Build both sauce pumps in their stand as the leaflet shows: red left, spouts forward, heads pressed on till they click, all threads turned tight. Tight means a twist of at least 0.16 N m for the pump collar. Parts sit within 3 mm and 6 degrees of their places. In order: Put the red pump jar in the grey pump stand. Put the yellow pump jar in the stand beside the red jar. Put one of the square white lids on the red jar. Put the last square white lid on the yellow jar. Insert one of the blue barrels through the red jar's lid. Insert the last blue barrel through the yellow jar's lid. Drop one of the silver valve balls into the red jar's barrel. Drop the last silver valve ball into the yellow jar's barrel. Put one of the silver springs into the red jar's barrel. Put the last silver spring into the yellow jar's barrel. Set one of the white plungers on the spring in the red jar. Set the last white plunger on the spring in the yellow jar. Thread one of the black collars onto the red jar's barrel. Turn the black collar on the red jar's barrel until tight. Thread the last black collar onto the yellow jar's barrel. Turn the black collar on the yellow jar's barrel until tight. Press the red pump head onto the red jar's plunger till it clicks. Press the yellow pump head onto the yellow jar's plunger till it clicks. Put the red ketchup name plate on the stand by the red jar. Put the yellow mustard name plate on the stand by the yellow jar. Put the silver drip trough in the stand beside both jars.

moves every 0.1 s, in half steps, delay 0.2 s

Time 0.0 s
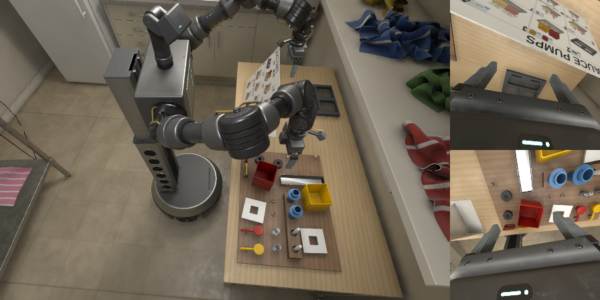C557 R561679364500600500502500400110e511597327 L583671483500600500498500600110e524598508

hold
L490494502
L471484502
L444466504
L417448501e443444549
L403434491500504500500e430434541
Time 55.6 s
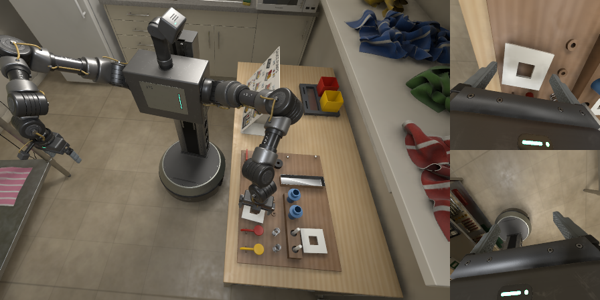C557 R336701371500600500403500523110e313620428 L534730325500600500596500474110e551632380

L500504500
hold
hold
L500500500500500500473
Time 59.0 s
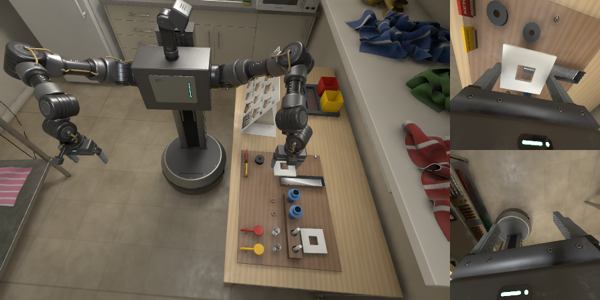C557 R367701367500600500400500499110e331620417 L570707371500600500600500497091e568621433

L496498496 B487500524
R492506494 L492500492
R492504496 L492500490
L496502494502500500500
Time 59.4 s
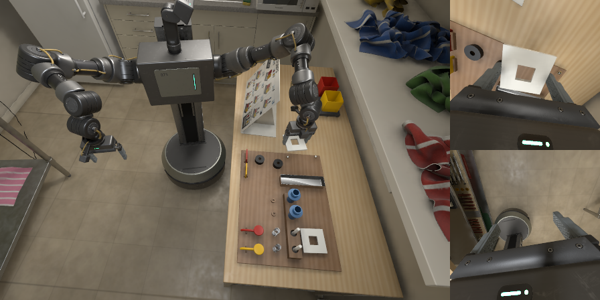C557 R383700370500600500401500487110e341620414 L584707399500600499600500510091e574621459

hold
hold
hold
hold
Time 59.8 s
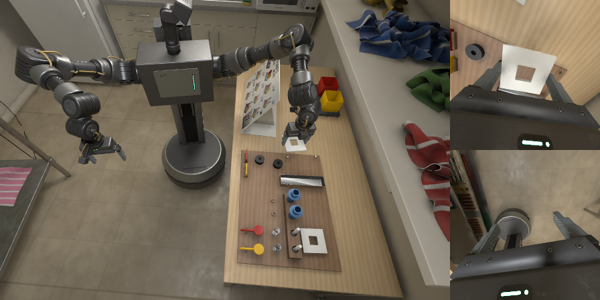C557 R382701369500600500401500487110e340620414 L583707397500600500600500510091e574621458

hold
hold
hold
L500496502
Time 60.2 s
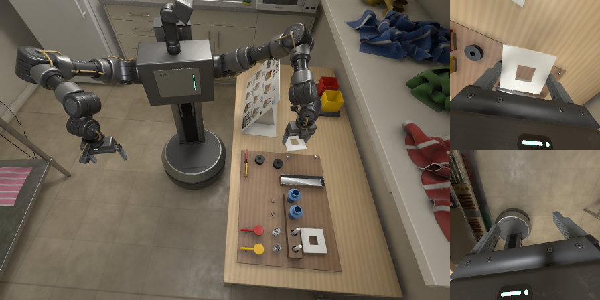C557 R383701369500600500401500487110e341620414 L584707398500600500599500510091e574621459

L500490502
L506468510
L517450525
L536454554500502500500
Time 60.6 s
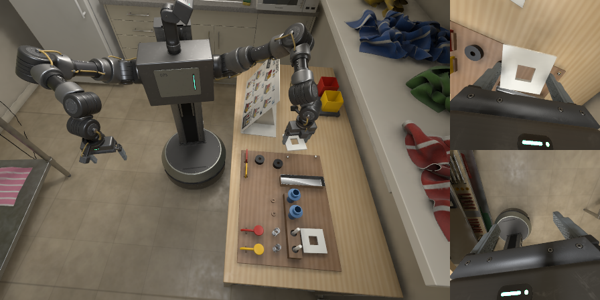C557 R383701369500600500401500487110e341620414 L584707398500600500599500510091e574620459

L554472583500504500500
L564492599500504500500
L568498601500504500500
L568500601502504500500
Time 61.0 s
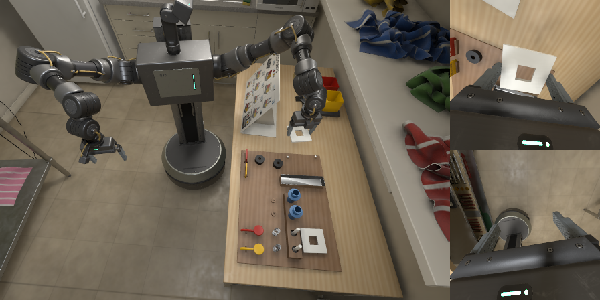C557 R382701369500600500401500487110e341620414 L592699409500600500600500508091e577617473

L566498599502506500500
L566498601e507494574
L567498603500504498500e501492572
L568498603500504498500e499496568
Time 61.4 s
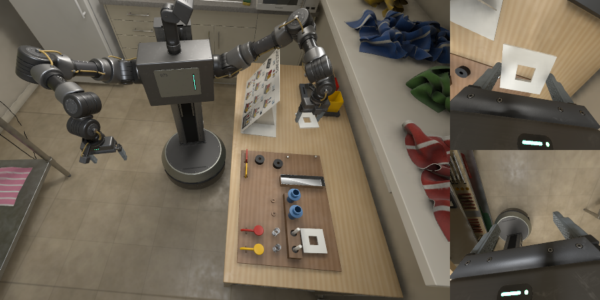C557 R383701369500600500401500487110e341620414 L604699429499600500600501505091e582618489

L568498601500504498500
L568498601502504498500
L568498601502504498500
L568498601502504498500
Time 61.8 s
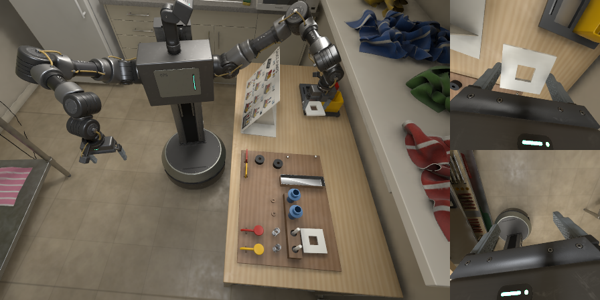C557 R383701369500600500401500487110e341620414 L618699448500600499600500502091e582619502

L568498601500504500500
L568498601500504500500
L567498603500504498500
L568498601502504498500
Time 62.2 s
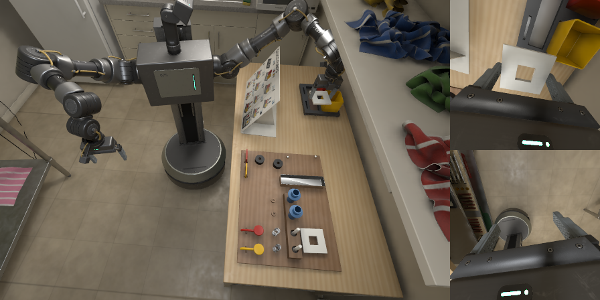C557 R383701369500600500401500487110e341620414 L629699465500600499600500500091e582620508

L568496601502504498500
L568496601502504498500
L568498601500504498500
L564498597500504498500
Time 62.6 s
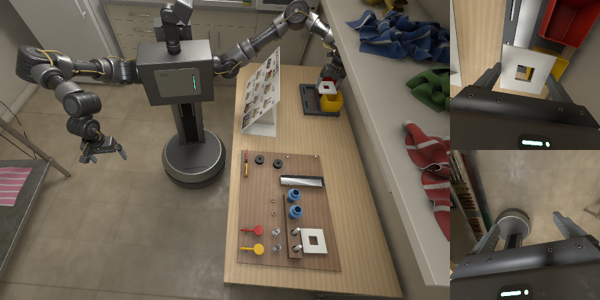C557 R383701369500600500401500487110e341620414 L642699485499600499600501497091e583622511

L560502587500504498500
L545516566502504498500
L530532545
L515538523
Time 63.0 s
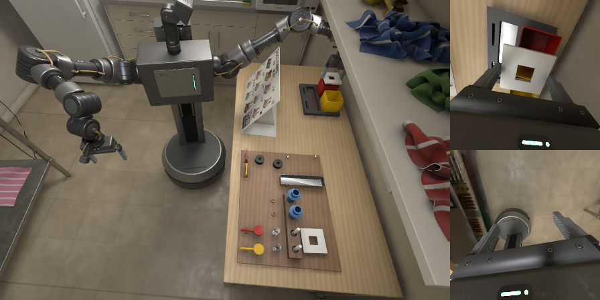C557 R383701369500600500401500487110e341620414 L654699503500600498600500494091e587627508

L506532508
L502522502
L500512500
L500506500
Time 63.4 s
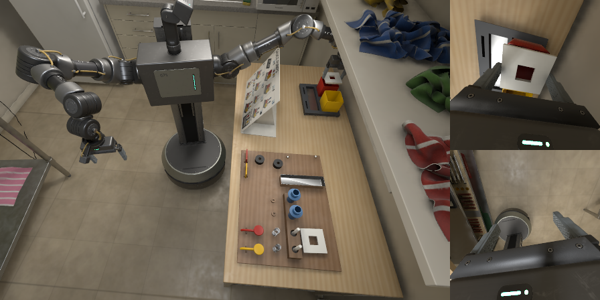C557 R383701369500600500401500487110e341620414 L658705509500600499600500493091e590633509

hold
L498502500
L498500500
hold
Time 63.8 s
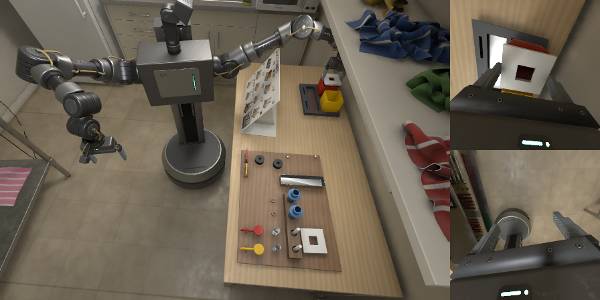C557 R383701369500600500401500487110e341620414 L658707509500600500600500493091e591634510

hold
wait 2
L500502500
L500506500
L500508500
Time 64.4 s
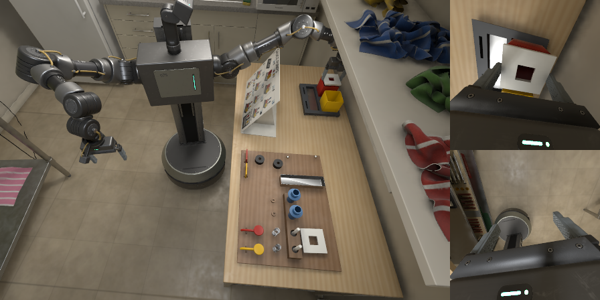C557 R383701369500600500401500487110e341620414 L658707509500600499600500493091e591634510

L500510500
L500510500
L498510500
L498510500
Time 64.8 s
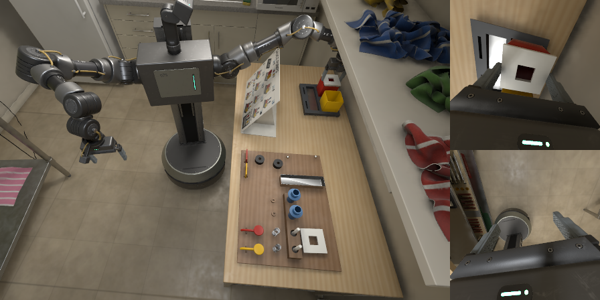C557 R383701369500600500401500487110e341620414 L658709509500600500600500493091e591634510

L500508500
L500506500
L500498500
hold
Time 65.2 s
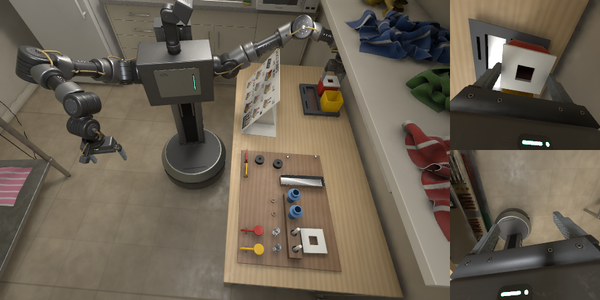C557 R383701369500600500401500487110e341620414 L658710509500600500600500493091e591635511

hold
hold
hold
hold
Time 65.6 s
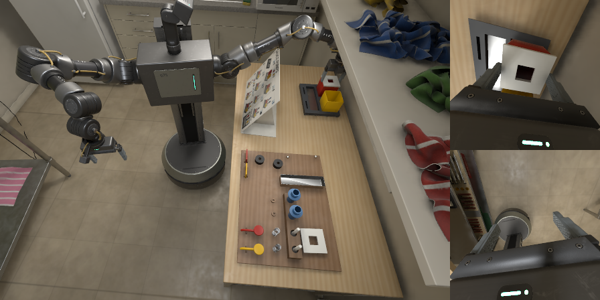C557 R383701369500600500401500487110e341620414 L658710509500600499600500493091e591635511

L500500500500500500511
hold
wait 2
L500494500
L500482500
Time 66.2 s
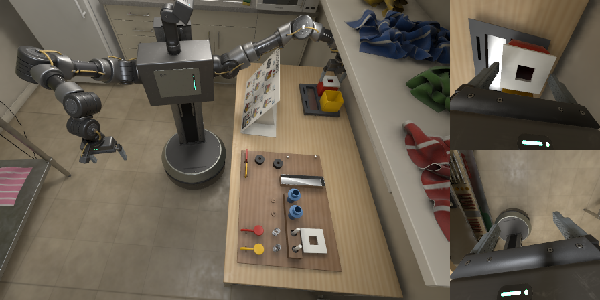C557 R383701369500600500401500487110e341620414 L658710509500600499600500493102e591635511

L500468500
L500466500
L498472500
hold
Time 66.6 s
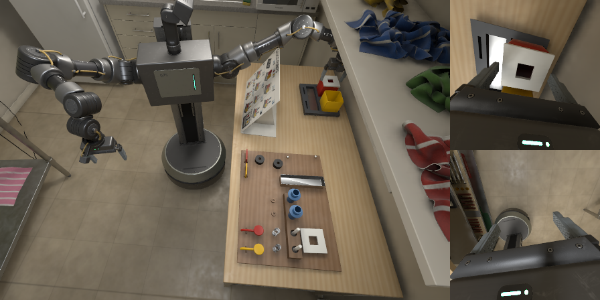C557 R383701369500600500401500487110e341620414 L658707509500600499600500493102e591634510

L500496500
hold
hold
hold
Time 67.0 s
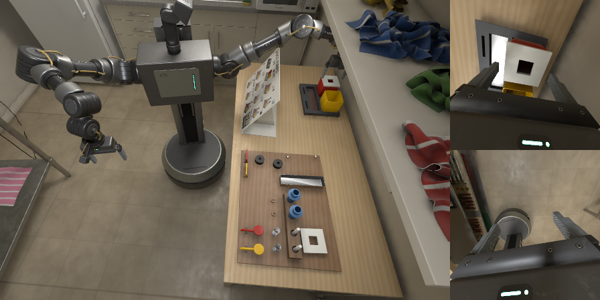C557 R383701369500600500401500487110e341620414 L658704509500600500600500493102e590632508

B505500494
B516500481
L500498496 B529499464
R498506492 L500498488 B541498448
